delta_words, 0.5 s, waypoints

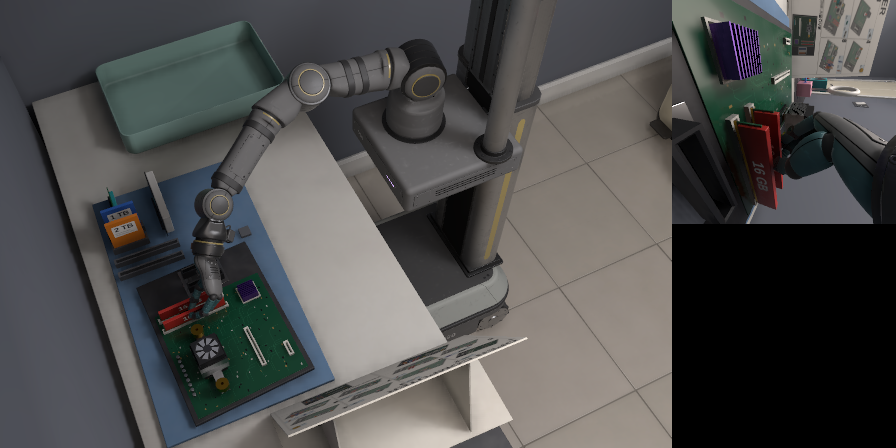R -307 1337 749, -57 73 -38, 51 -6 -86, 4, tips 12 29 105, 20 47 106, 5 46 106. Base. Camera 1398, -2 81 58, 100 2 0

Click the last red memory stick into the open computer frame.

R left 1 down 1 tipaway 0 open 11t499493500i499504500m500504500 B500500500
